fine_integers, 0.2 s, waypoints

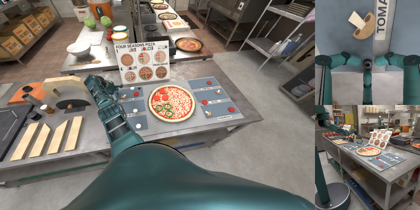R 652 223 18, -1 0 -100, -86 50 0, 32, tips 0 -24 137, 21 12 137, -21 12 137. Base. Head -10 55. Camera 101 -13 650, 56 -10 -82, -18 -98 0
65225,22257,1769,15624,-27186,-5,3178,0,-2421,13658,2094,1209,13667,-2095,1209,13667,0,0,0,-1827,9594

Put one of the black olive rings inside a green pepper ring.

65315,22238,1732,15496,-27373,33,2020,0,-1908,13660,1483,845,13672,-1483,845,13672,0,0,11,-1811,9594
